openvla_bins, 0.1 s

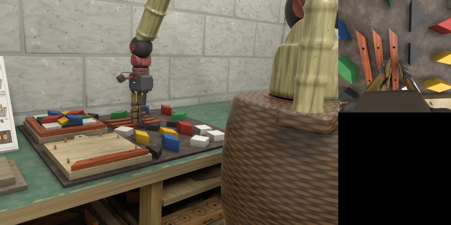R -113 32 1095, -4 97 23, 60 21 -77, 21. Base. Camera 1186, 5 -97 -23

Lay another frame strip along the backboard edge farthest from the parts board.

129 117 125 128 128 128 24 128 128 128
